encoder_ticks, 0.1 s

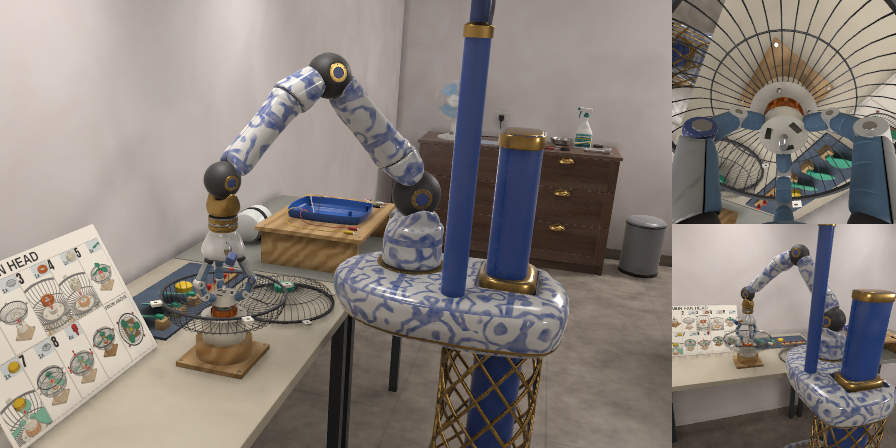R joints -25 34 23 104 -18 46 51, 395 310 133, -1 -1 -100, 99 11 -1, 46, tips 0 -31 137, 26 16 135, -27 15 134. Torso joints 574. Base. Camera -200 1497 682, 28 -92 -28, -95 -30 4
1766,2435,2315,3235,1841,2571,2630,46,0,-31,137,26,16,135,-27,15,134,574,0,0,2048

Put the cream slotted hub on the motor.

1766,2436,2314,3235,1840,2569,2631,31,0,-19,131,15,7,130,-16,8,130,574,0,0,2048
